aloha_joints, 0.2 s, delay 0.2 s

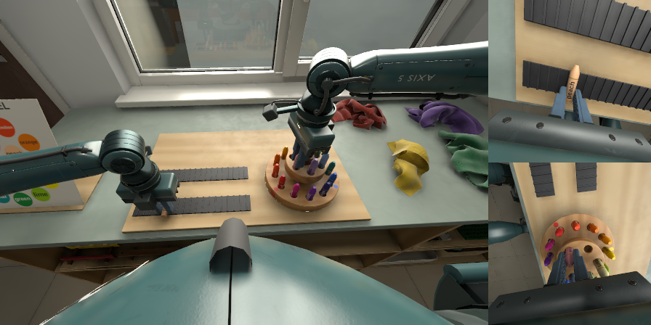R joints 108 43 -107 115 -80 80 -28, 404 -153 132, 1 1 -100, 99 12 1, 14. L joints 72 55 -86 128 75 -87 73, 340 190 33, 0 -1 -100, 0 -100 1, 14. Torso joints 282. Base. Head -3 49. Camera 107 -4 467, 66 -3 -75, -5 -100 0
[1.259, 0.963, -1.509, 2.239, 1.312, -1.521, 1.273, 0.13, 1.880, 0.746, -1.861, 2.006, -1.399, 1.399, -0.482, 0.13, 0.282, 0.000, 0.000, 0.000, -0.051, 0.850]

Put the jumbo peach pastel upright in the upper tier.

[1.317, 0.937, -1.465, 2.345, 1.244, -1.560, 1.373, 0.08, 1.891, 0.744, -1.847, 1.992, -1.368, 1.422, -0.489, 0.27, 0.282, 0.000, 0.000, 0.000, -0.051, 0.850]
